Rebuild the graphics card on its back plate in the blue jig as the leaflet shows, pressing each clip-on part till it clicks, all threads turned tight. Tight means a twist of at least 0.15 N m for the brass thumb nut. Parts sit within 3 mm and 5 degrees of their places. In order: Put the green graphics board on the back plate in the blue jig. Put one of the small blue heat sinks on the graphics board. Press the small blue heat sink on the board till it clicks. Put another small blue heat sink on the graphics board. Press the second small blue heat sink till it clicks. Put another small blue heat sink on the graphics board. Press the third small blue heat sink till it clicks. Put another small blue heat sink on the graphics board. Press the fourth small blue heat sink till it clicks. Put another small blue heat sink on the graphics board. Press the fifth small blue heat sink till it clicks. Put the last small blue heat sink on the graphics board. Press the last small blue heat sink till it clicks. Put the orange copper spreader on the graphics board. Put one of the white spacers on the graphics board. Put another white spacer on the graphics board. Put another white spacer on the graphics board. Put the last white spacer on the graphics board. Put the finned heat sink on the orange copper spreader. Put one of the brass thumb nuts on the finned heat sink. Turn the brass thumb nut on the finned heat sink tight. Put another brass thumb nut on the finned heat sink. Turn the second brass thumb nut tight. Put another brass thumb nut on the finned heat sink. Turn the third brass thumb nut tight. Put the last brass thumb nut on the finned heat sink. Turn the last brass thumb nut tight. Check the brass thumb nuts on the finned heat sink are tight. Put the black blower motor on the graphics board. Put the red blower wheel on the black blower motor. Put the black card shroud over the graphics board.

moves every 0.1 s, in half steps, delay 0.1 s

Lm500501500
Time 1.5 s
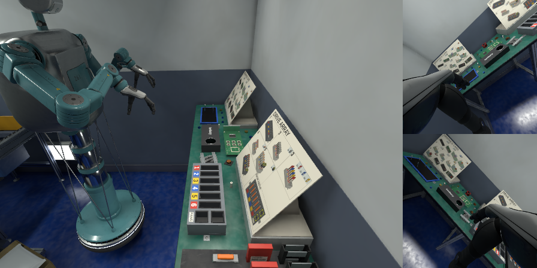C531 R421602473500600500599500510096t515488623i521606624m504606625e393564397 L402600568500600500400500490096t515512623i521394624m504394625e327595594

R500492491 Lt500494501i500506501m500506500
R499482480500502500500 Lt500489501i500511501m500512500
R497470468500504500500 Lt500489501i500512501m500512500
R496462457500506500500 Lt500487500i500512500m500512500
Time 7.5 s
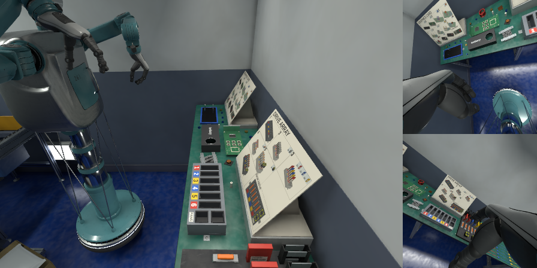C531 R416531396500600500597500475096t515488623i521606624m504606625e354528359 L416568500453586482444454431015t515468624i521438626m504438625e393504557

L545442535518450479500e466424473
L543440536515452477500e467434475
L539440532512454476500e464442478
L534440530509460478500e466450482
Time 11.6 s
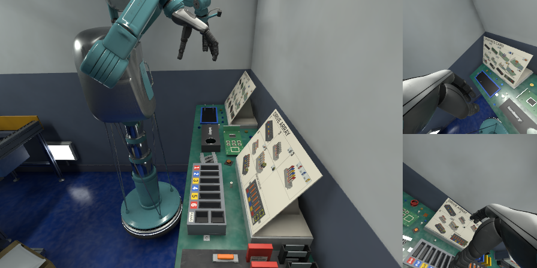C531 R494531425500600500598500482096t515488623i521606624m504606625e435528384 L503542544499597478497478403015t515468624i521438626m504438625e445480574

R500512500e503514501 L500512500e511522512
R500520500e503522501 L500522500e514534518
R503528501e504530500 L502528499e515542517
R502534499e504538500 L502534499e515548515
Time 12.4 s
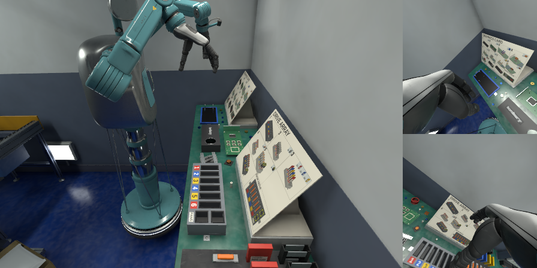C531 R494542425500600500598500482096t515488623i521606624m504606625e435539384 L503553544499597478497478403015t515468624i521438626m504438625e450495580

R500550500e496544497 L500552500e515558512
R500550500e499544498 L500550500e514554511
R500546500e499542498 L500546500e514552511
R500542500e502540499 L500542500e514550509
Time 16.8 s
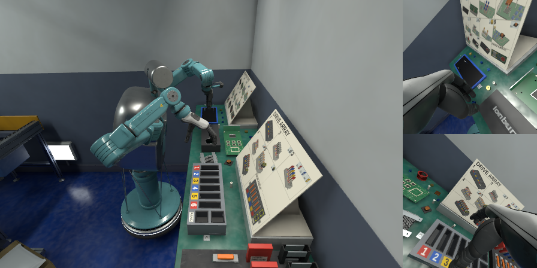C531 R494615425500600500598500482096t515488623i521606624m504606625e418598388 L509629543499598478497478402015t515468624i521438626m504438625e476577592

L605546498e530538453
L606548497e533550447
Re500502500 L597550497499500498500e536568452
L576558499e535578464
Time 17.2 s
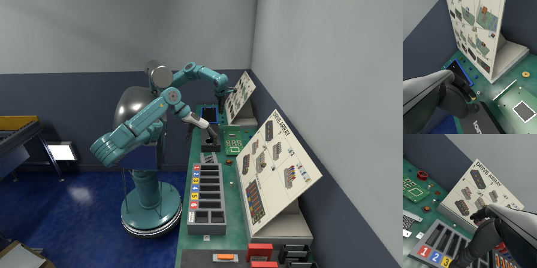C531 R494615425500600500598500482096t515488623i521606624m504606625e418598388 L529638543499597478497478403015t515468624i521438626m504438625e481584583

L552566500e527574479
L527560500e517554494
L508546498
L502526499
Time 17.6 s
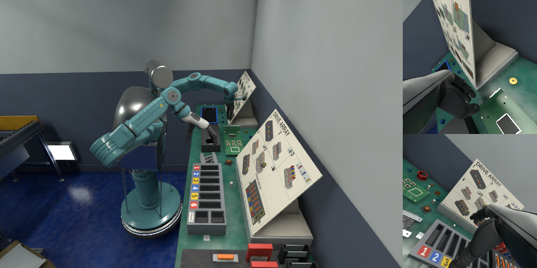C531 R494615425500600500598500482096t515488623i521606624m504606625e418598388 L541651543499597477497477403015t515468624i521438626m504438625e487599577

hold
L500502500
hold
hold
L500512500
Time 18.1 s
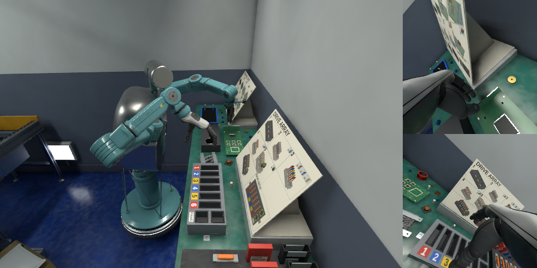C531 R494615425500600500598500482096t515488623i521606624m504606625e418598388 L541653543499597477497477403015t515468624i521438626m504438625e487600578

L501524497
L501538497500498500500e506532503
L499542498e507536505
L500540500
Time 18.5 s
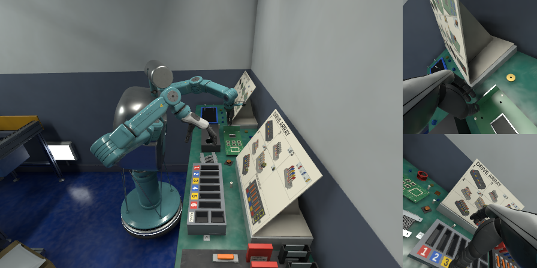C531 R494615425500600500598500482096t515488623i521606624m504606625e418598388 L541659542500597477498477403015t515468624i521438626m504438625e488603578

L500530500
L500518500
hold
hold
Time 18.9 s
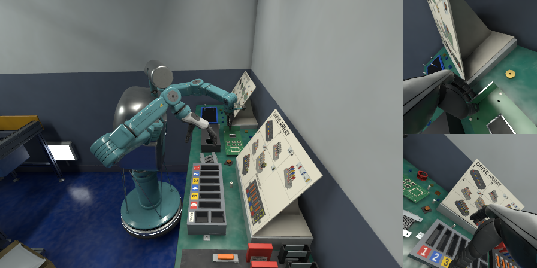C531 R494615425500600500598500482096t515488623i521606624m504606625e418598388 L541664542500597477498477403015t515468624i521438626m504438625e489607578

hold
Lt500494500i500505500m500505500
hold
Li500506500m500505500
Lt500495500i500506500m500505500
Lt500495500i500506500m500505500
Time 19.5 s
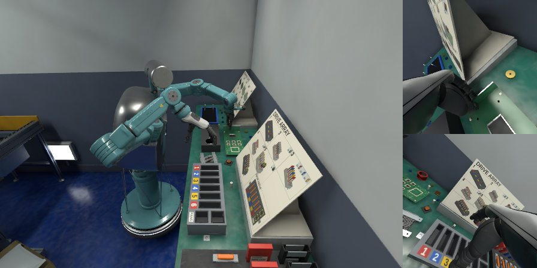C531 R494615425500600500598500482096t515488623i521606624m504606625e418598388 L541664542500597477498477403006t515463625i521443626m504442625e489607579

Lt500500499i500506500m500505500
Lt501493498i499506498m500502499
Lt503478491i498514493m500506496
Lt505464482i498521488m501509494
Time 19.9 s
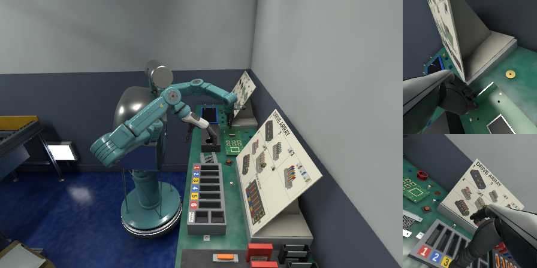C531 R494615425500600500598500482096t515488623i521606624m504606625e418598388 L541664542500597477498477403001t515463625i521447626m504447626e489607579

Lt506461478i498524486m501511493
Li499525487m501511494
Lt501484493
Lt502480490
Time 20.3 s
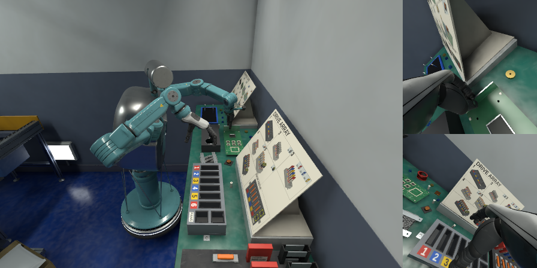C531 R494615425500600500598500482096t515488623i521606624m504606625e418598388 L541664542500597478498478403000t515460624i521448625m506447624e489607578

Lt502479490
Li498520488m499507496
Li499519489m499506497
Lt503477490
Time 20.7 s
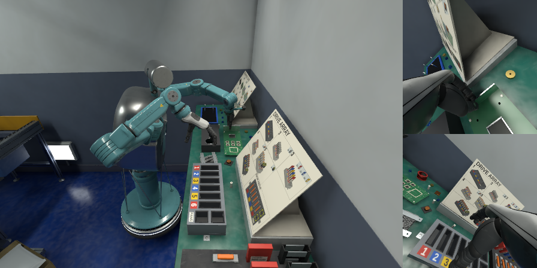C531 R494615425500600500598500482096t515488623i521606624m504606625e418598388 L541664542500597477498477403000t515464624i521452624m506450623e489607578

Li498519489
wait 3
L500490500496500500500
L501480502488500499500
L499472503484500499500
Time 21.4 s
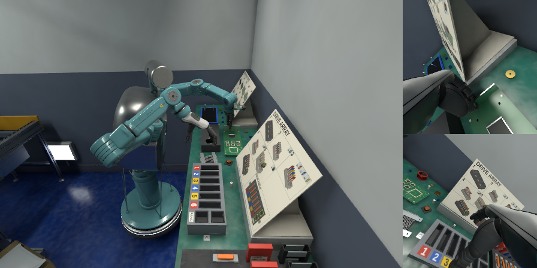C531 R494615425500600500598500482096t515488623i521606624m504606625e418598388 L541663542500597476498476403000t515464624i521452624m505450623e489607579

L499470503482500500500
L499472503483500502500
L501476502485502501500
L500486500
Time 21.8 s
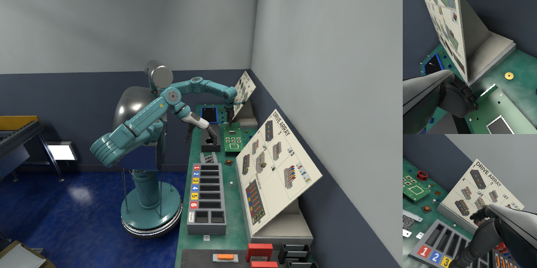C531 R494615425500600500598500482096t515488623i521606624m504606625e418598388 L541657543499594466498466406000t514465624i521452624m505450623e488605585

hold
hold
hold
L499486503
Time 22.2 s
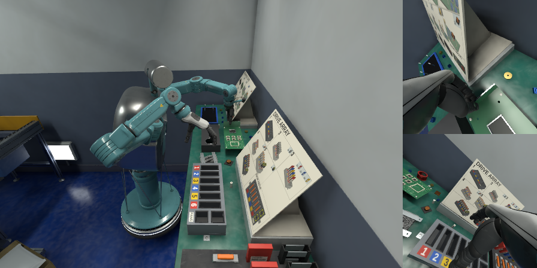C531 R494615425500600500598500482096t515488623i521606624m504606625e418598388 L541656542499593463497463407000t514465624i521452624m505450623e488604586

L496472505
L487460514
L474460525e484464540
L460472541496498502500e479460560
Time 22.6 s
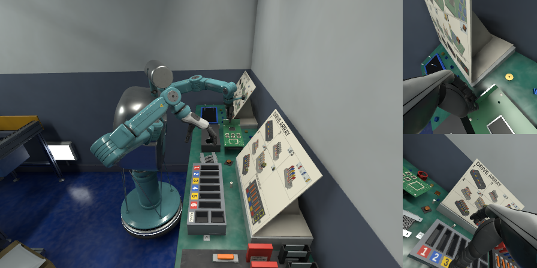C531 R494615425500600500598500482096t515488623i521606624m504606625e418598388 L540651544499593463497463407000t514465624i521452624m505450623e487602587

L450488551e475470574
R500500500 L445498560e468476582
L445500564e463476580
L451498570496500502500e460484579
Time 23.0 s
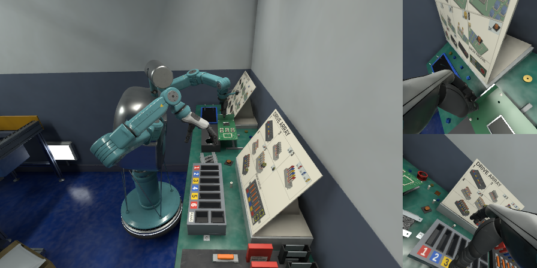C531 R494615425500600500598500482096t515488623i521606624m504606625e418598388 L531648553499592462498462408000t514465624i521452624m505450623e482595602

L461498577
L473500582496498502500
L482500583
L490498584
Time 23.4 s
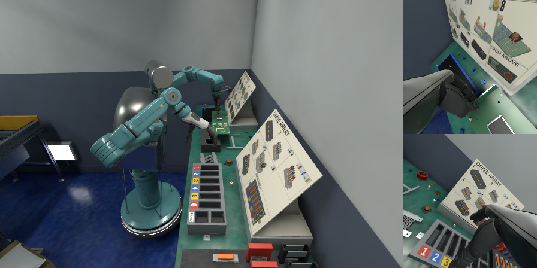C531 R494615425500600500598500482096t515488623i521606624m504606625e418599388 L522648569499592460499460408000t514465624i521452624m505450623e473594618

L497500585
L499500586498500501500
L499500586e462504540
L499498586498498501500
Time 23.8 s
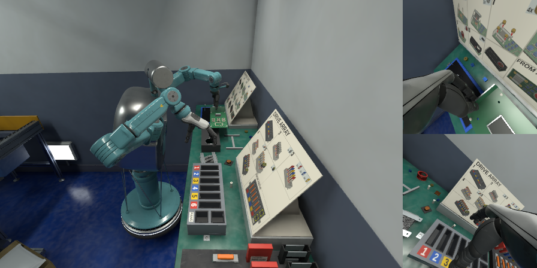C531 R494615425500600500598500482096t515488623i521606624m504606625e418599388 L521648587499592460499460408000t514465624i521452624m505450623e465596629

L499498586
L498500587498500501500
L498500587498500501500
L497500585
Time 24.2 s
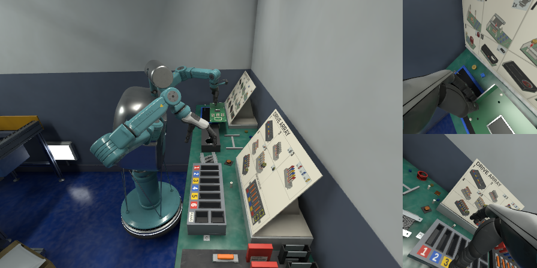C531 R494615425500600500598500482096t515488623i521606624m504606625e418598388 L521648605498591459500459409000t514465624i521452624m505450623e458598636

L498500584497498499500
L498498584e473504518
L499498581
L500500570498500501500
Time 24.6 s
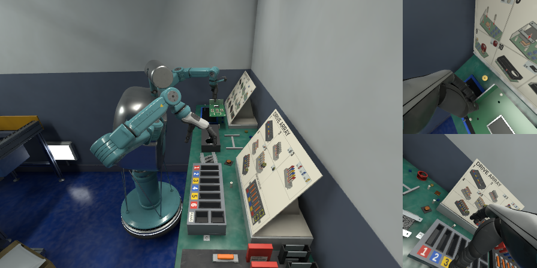C531 R494615425500600500598500482096t515488623i521606624m504606625e418598388 L520648623498591458501458409000t514465624i521452624m505450623e451600641

L499508555
L500516534
L499522516
L498516505
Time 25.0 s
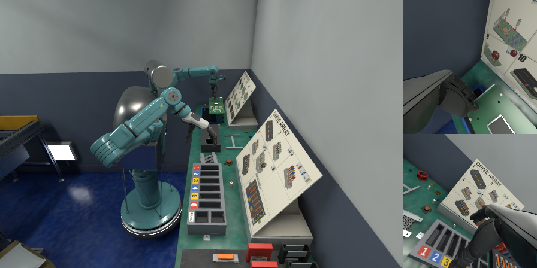C531 R494615425500600500598500482096t515488623i521606624m504606625e418598388 L520649634498590457501457410000t514465624i521452624m505450623e449602643

hold
hold
hold
hold
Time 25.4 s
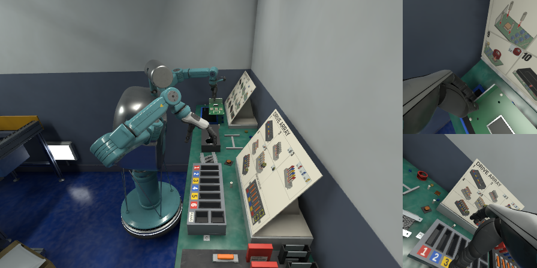C531 R494615425500600500598500482096t515488623i521606624m504606625e418598388 L520651635498591458501458409000t514465624i521452624m505450623e449603643

L490500507
L479502516
L466504526
L460504532
